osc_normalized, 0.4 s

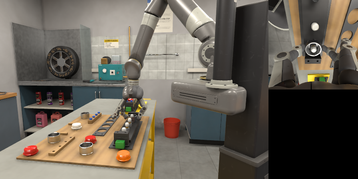R 454 156 68, 2 4 -100, 68 73 4, 52, tips 0 -39 176, 30 100 175, 0 37 178, -30 95 176. Base. Camera -387 689 369, 83 -54 -15, -55 -84 -1

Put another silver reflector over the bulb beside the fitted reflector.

[0.000, 0.000, 0.048, 0.000, 0.000, 0.000, 0.16, 0.000, -0.028, 0.000, 0.000, 0.072, -0.054, 0.000, 0.033, 0.001, 0.000, 0.116, -0.067, 0.000, 0.000, 0.000]
